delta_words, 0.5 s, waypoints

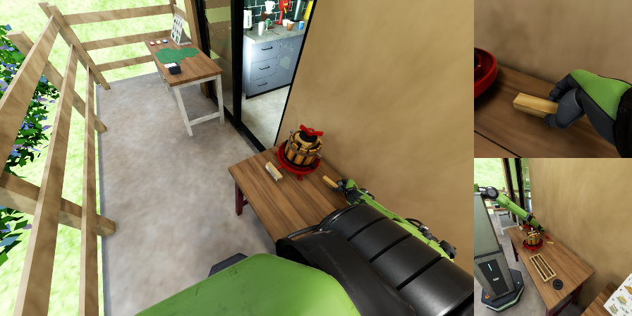R 540 780 398, -19 91 38, 83 -6 56, 22, tips 14 27 125, 24 64 125, 7 64 125, -10 40 58. Base. Head -23 53. Camera 806, 0 80 61, 100 0 0

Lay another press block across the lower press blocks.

R right 10 up 54 away 6 tipnear 1 cw 5 tipright 3 close 14t503516496i499492497m500494498r500501498 B500500500 E500500
